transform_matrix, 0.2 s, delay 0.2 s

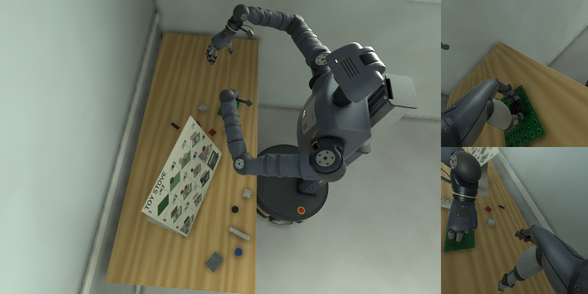R 527 -335 202, 0 0 -100, 75 66 0, 96, tips 15 -12 123, 21 106 124, 4 106 125, -13 107 122, -28 104 102. L 439 -184 30, 0 0 -100, 14 99 0, 26, tips 15 -26 124, 23 -66 126, 7 -67 125, -10 -43 56, -22 -42 51. Base. Camera 429 631 1186, 3 -43 -90, -99 -14 4
right matrix: -0.665 0.747 0.001 0.527 0.747 0.665 0.003 -0.335 0.002 0.003 -1.000 0.202; gripper: 0.096; thumb: 0.015 -0.012 0.123; index: 0.021 0.106 0.124; middle: 0.004 0.106 0.125; ring: -0.013 0.107 0.122; little: -0.028 0.104 0.102
left matrix: -0.991 0.136 0.003 0.439 0.136 0.991 -0.003 -0.184 -0.003 -0.003 -1.000 0.030; gripper: 0.026; thumb: 0.015 -0.026 0.124; index: 0.023 -0.066 0.126; middle: 0.007 -0.067 0.125; ring: -0.010 -0.043 0.056; little: -0.022 -0.042 0.051
base: 0.000 0.000 0.000

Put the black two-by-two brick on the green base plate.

right matrix: -0.665 0.747 0.000 0.528 0.747 0.665 0.003 -0.335 0.002 0.003 -1.000 0.202
left matrix: -0.991 0.136 0.001 0.439 0.136 0.991 0.000 -0.184 -0.001 0.000 -1.000 0.018; gripper: 0.011; thumb: 0.018 -0.053 0.115; index: 0.022 -0.052 0.121; middle: 0.006 -0.053 0.120; little: -0.021 -0.042 0.051
